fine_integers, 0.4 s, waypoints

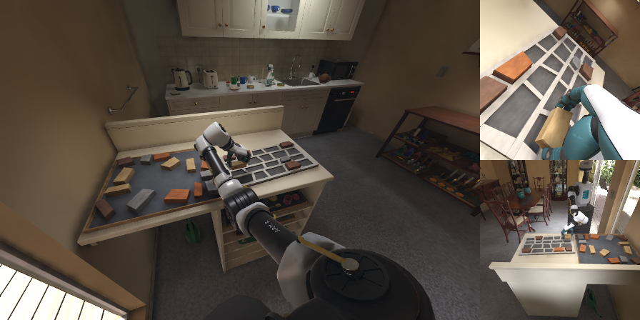R 569 -437 965, 0 0 -100, -21 -98 0, 63, tips 16 8 124, 24 84 126, 6 88 125, -10 43 56, -22 42 51. Base. Head -38 36. Camera 80 -57 1463, 62 -50 -61, -61 -79 2
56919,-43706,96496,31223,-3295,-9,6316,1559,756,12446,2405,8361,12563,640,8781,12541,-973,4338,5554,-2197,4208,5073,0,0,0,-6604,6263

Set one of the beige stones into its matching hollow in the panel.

57163,-44064,95165,31264,-3027,-29,4817,1718,4055,11848,2291,6954,12441,587,6883,12144,-982,4362,5538,-2166,4209,5073,14,-18,-1,-6582,6263
